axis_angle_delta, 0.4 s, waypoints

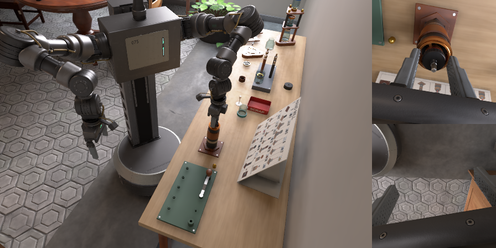R 458 -358 962, 0 0 -100, 83 -56 0, 110. L 512 160 906, 0 0 -100, -60 80 0, 40. Base. Camera 1209 -407 1764, -61 36 -70, 48 88 3

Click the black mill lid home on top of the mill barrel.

right position: 0.0 0.0 0.0
left position: 0.0 0.0 1.8; rotation: 0.17 0.23 0.96 0.1; gripper: 4.1
base: 0.0 0.0 0.0
